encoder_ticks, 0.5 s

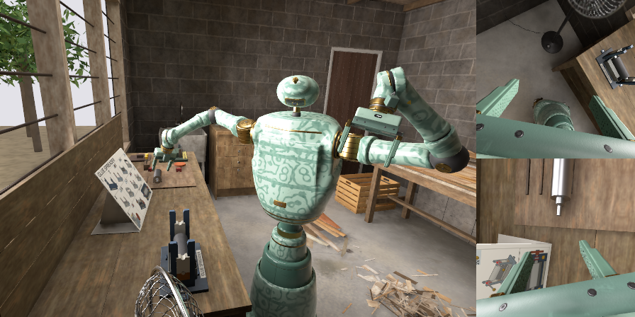R joints 73 117 -89 105 91 -76 -45, 210 -707 144, 1 -41 -91, -89 40 -19, 72. L joints 104 71 -48 119 -132 144 0, 378 329 443, 40 -13 -91, 5 -99 16, 110. Torso joints 364. Base. Camera 1148 434 616, -80 -53 -27, -56 83 4
2878,3374,1033,3237,3080,1184,1538,72,3237,2852,1505,3403,544,3689,2047,110,364,0,0,2048

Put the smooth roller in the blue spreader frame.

2906,3349,935,2948,3160,1299,1355,72,3242,2851,1503,3401,541,3694,2044,110,362,0,0,2048
